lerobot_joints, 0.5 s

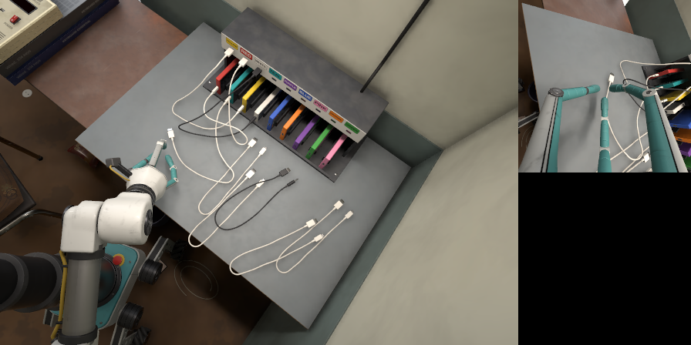R joints -32 14 -9 139 9 -59 72, 400 -187 54, 68 24 -70, 50 -85 19, 21, tips 0 -17 199, 15 9 200, -15 8 200. Torso joints 465. Base. Camera 180 -464 841, 32 3 -95, 33 -94 8
{"j1.pos": -32.3, "j2.pos": 14.4, "j3.pos": -9.0, "j4.pos": 139.2, "j5.pos": 9.4, "j6.pos": -58.6, "j7.pos": 71.8, "grip.pos": 12, "thumb_x.pos": 0.0, "thumb_y.pos": -17.2, "thumb_z.pos": 199.5, "index_x.pos": 14.6, "index_y.pos": 8.7, "index_z.pos": 199.6, "middle_x.pos": -15.0, "middle_y.pos": 8.4, "middle_z.pos": 199.6, "t1.pos": 464.8, "forward.pos": 0.0, "left.pos": 0.0, "turn_left.pos": 0.0}

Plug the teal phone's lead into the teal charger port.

{"j1.pos": -29.0, "j2.pos": 25.8, "j3.pos": -6.4, "j4.pos": 137.5, "j5.pos": 25.0, "j6.pos": -57.3, "j7.pos": 67.1, "grip.pos": 12, "thumb_x.pos": 0.0, "thumb_y.pos": -16.2, "thumb_z.pos": 199.5, "index_x.pos": 15.3, "index_y.pos": 8.2, "index_z.pos": 199.8, "middle_x.pos": -13.9, "middle_y.pos": 8.4, "middle_z.pos": 199.6, "t1.pos": 464.8, "forward.pos": 0.0, "left.pos": 0.1, "turn_left.pos": 0.0}
